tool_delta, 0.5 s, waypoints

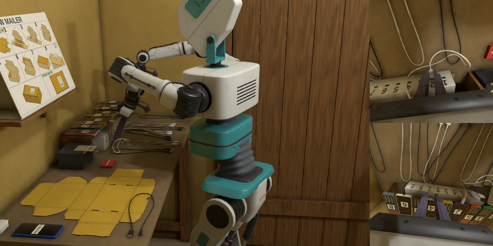R -302 548 2046, -35 94 4, -13 0 -99, 21. L -334 656 1844, -41 91 5, -13 0 -99, 15. Base. Camera 703, 0 31 95, 100 2 0

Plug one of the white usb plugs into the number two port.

R500500500 L492499502500499499486 B500500500
